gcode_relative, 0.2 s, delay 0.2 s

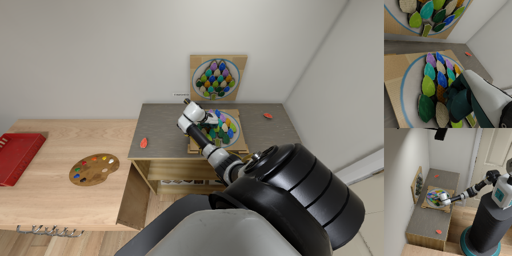R 409 -475 53, 0 0 -100, -17 -98 0, 0, tips 21 44 80, 17 48 125, 6 43 75, -10 40 66, -22 38 60. Base. Head -40 52. Camera 49 -52 746, 47 -39 -79, -64 -77 0

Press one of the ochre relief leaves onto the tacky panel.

G91 G1 X-0.8 Y-0.4 Z0.2
